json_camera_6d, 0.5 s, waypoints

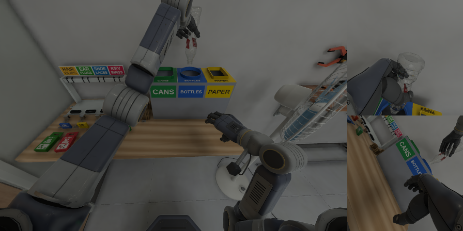R 177 61 493, 0 22 98, -57 -80 18, 80, tips 15 0 124, 21 94 125, 4 94 125, -13 94 122, -27 93 108. L 90 -367 513, 63 9 77, 52 69 -50, 37, tips 14 -20 124, 21 -70 125, 5 -74 125, -12 -74 121, -28 -90 109. Base. Head 0 42. Camera 1292, 0 -74 -67
{"right": {"position": [0.177, 0.061, 0.493], "rotation": [-0.820, 0.558, -0.129, -0.572, -0.800, 0.178], "gripper": 0.080, "thumb": [0.015, 0.000, 0.124], "index": [0.021, 0.094, 0.125], "middle": [0.004, 0.094, 0.125], "ring": [-0.013, 0.094, 0.122], "little": [-0.027, 0.093, 0.108]}, "left": {"position": [0.090, -0.367, 0.513], "rotation": [0.577, -0.717, -0.392, 0.518, 0.692, -0.503], "gripper": 0.037, "thumb": [0.014, -0.020, 0.124], "index": [0.021, -0.070, 0.125], "middle": [0.005, -0.074, 0.125], "ring": [-0.012, -0.074, 0.121], "little": [-0.028, -0.090, 0.109]}, "base": [0.000, 0.000, 0.000], "head": [0.000, 0.734]}

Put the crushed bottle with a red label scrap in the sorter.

{"right": {"position": [0.178, 0.061, 0.493], "rotation": [-0.820, 0.557, -0.129, -0.572, -0.801, 0.178], "gripper": 0.080, "thumb": [0.015, -0.001, 0.124], "index": [0.021, 0.094, 0.125], "middle": [0.004, 0.094, 0.125], "ring": [-0.013, 0.094, 0.122], "little": [-0.028, 0.095, 0.107]}, "left": {"position": [0.088, -0.329, 0.549], "rotation": [0.570, -0.721, -0.394, 0.519, 0.688, -0.506], "gripper": 0.022, "thumb": [0.015, -0.026, 0.123], "index": [0.021, -0.066, 0.124], "middle": [0.004, -0.068, 0.123], "ring": [-0.013, -0.074, 0.122], "little": [-0.027, -0.090, 0.109]}, "base": [0.000, 0.000, 0.000], "head": [-0.002, 0.732]}
